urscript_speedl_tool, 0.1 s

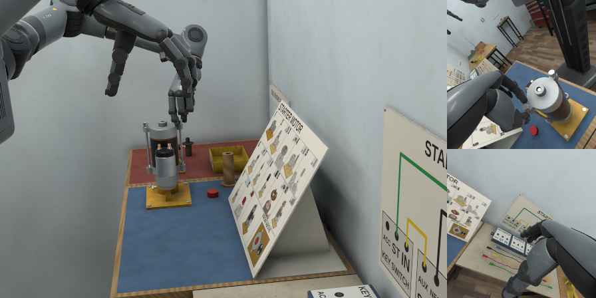R -118 176 870, 0 100 0, 100 0 -6, 96, tips 17 -13 122, 29 106 123, 6 107 125, -18 107 121. L -131 400 1522, 1 100 0, 23 -1 97, 7, tips 16 -30 123, 25 -63 124, 6 -45 64, -14 -42 56. Base. Camera 1461, -1 31 95, 100 5 0

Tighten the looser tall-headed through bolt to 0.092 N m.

speedl(in_tool([0.000, 0.000, 0.000, 0.00, 0.00, 0.00]), a=5) # right
rq_move(0) # right
set_thumb([0.000, 0.000, 0.000]) # right
set_index([0.000, 0.000, 0.000]) # right
set_middle([0.000, 0.000, 0.000]) # right
set_ring([0.000, 0.000, 0.000]) # right
speedl(in_tool([-0.004, 0.002, -0.001, 0.04, 0.07, -1.75]), a=5) # left
rq_move(233) # left
set_thumb([0.000, 0.000, 0.000]) # left
set_index([0.000, 0.000, 0.000]) # left
set_middle([0.000, 0.000, 0.011]) # left
set_ring([0.000, 0.000, 0.000]) # left
set_base([0.000, 0.000, 0.00])
